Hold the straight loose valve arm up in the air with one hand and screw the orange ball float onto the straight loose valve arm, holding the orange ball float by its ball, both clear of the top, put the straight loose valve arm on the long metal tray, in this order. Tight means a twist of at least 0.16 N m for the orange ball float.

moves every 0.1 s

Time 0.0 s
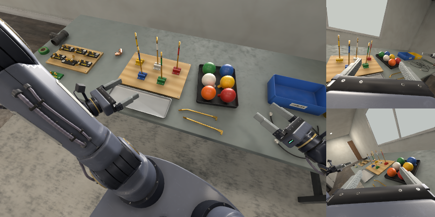C558 R588615323442507581579529554110e604544241 L467617348574507567567485428110e435538296

R500501499500500500497 L500501499
R498501500500499499500 L503501500500500501500
R495503501499498498487 L509501501499501502496
R490505502498496495500 L519502504497502505500
R485508504497494492488 L530503507496502508496
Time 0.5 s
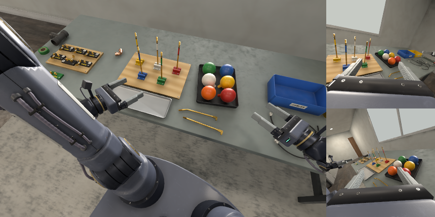C558 R585617324439512578578526557090e604544242 L473617350574513565567486427102e438536294

R480510505496492490500 L538504510495503511500
R477512506495491488487 L544505511494503512496
R475512507495490487500 L548504513493503513500
R475513507495490486488 L549504512492504514496
R476513507495490487500 L547504512493504513500
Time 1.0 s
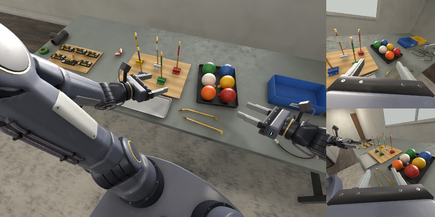C558 R573623328431534565571514569060e599542245 L498619357573538557564492424094e445532283

R475512507495490487487 L547504512493503513496
R475512507495490487500 L548505512493503513500
R476513506495490486489 L548505511493504514500
R481511505495492489500 L539505509495503511500
R488507503497495493500 L524504507498501506500
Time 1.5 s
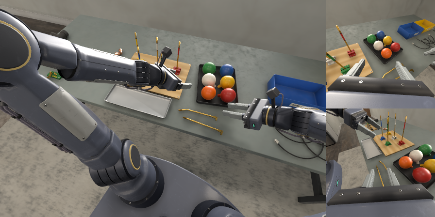C558 R561629331431554549561506579036e594540250 L521621363565560547561496421090e442535293

R492505501498497495500 L516505503498501504500
R492505501499497496500 L514506502498501503497
R493506501499497497500 L513507503498501503500e510500511
R493506501498497496500 L513507503498501503500e517497507
R491508502498496495494 L516509502498501504500e523496508
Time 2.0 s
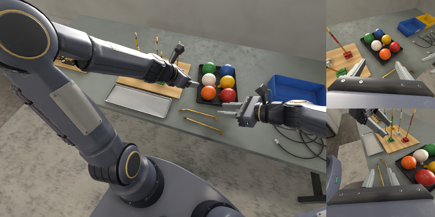C558 R557632333433561543556503583036e592540253 L529623366562565543559497420087e446536301

R486515503497494493500 L522517504498501506500e533498515
R483522505496493492500 L527523507497502507500
R479530506496493490500 L531528508496502507500
R478535507496493490500 L532530508496502507500
R479535506497493491500 L531529507497502507500
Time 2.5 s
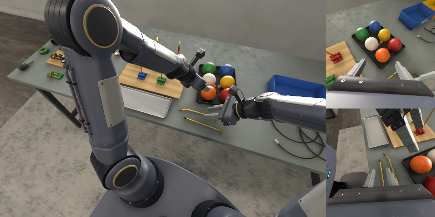C558 R546646336440574529545501589030e586544266 L545637370554576536557499418087e469537312

R481533506497493491500 L528526507497502506500
R487524503498495494500 L520518504498501504500
R491516502499497496500 L513512502499500503500
R496508500 L506505500
R498503499500500499500 L502502500
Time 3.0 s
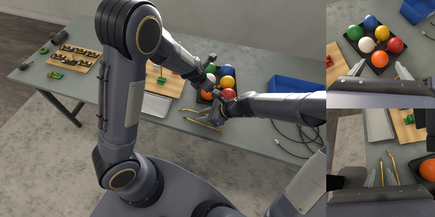C558 R541656338444580524539500592030e580548276 L553643373550580534556500417087e486541315

hold
L499501499
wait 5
L499502499
hold
hold
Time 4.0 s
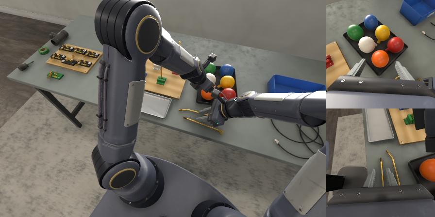C558 R541656338445580524539500592030e580548276 L553644373550580534556500417087e485541315

hold
R498505499 L501506499501501499500
R496510500500500500496 L502513500502501497500
R494514502 L503522502503500495500
R494517503500499500495 L505528504503500494500
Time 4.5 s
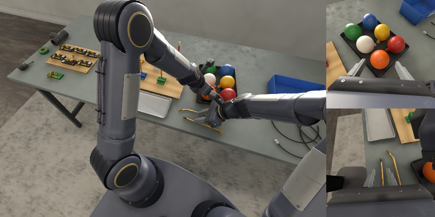C558 R539660338445580523539500592030e580550279 L554651373554576536555500417087e481545324

R494519503 L508530506503500494500
R494519502 L511528507503501495500
R495516501500500500500 L512522506
R496514500 L512517506
R498510500 L509511504
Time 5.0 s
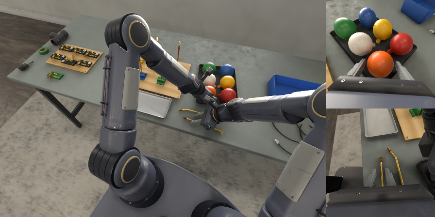C558 R536669339444580523538500592025e581556285 L560663377558572538554500416087e477561341

R499507500 L505507502
hold
hold
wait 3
R500501499
R501503499 L500500500
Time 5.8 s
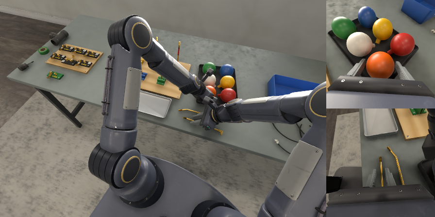C558 R536670340444580523538500592025e582558286 L561664378558572538554500416087e479563342

R501504499
R500504499
R500504499
R500501499
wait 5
R500501499500500500475 L500501499500500500460
L500501499500500500460
L500500499500500500460
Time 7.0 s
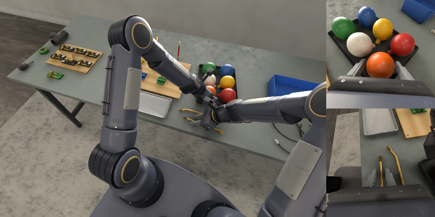C558 R537671340444580523538500592025e582558287 L561664378558572537554500416087e479563342

hold
hold
L499501499500500500490
L499501499500500500490
L500501499500500500490
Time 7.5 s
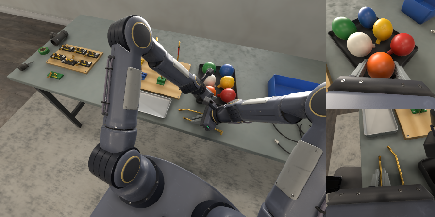C558 R537671340444580523538500592006e582558287 L561664378558572537554500416073e479562342

L500501499500500500490
hold
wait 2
R500496499 L499496499500501500500
R499491499501500501500 L499490498499502500500
R499482499 L499480497498503500500
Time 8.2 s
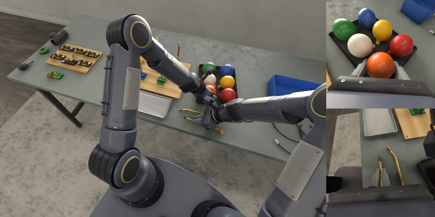C558 R537669340444579523538500592006e582557285 L561662378559572536553499415072e478561340

R500474499501501502500 L499471497497504500500
R502468498502502503500 L498464495496505500500
R506466498503502505500 L498461494495506501500
R513466497504503507500 L498461491493508501500
R520467495505503508500 L498461488492509501500
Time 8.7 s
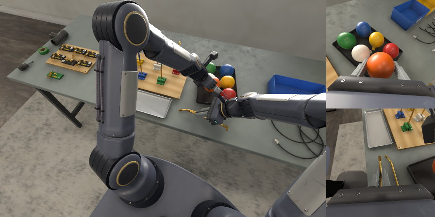C558 R540651339439574529542499591006e585548274 L560642375562575523544491411072e478546326

R526469494505504509500 L497462484491511501500
R530470494506504510500 L497462480489513500500
R531471493506504511500 L496463479488514500500
R532471493506505511500 L496463479489514501500
R532470493506505510500 L496463479489514501500
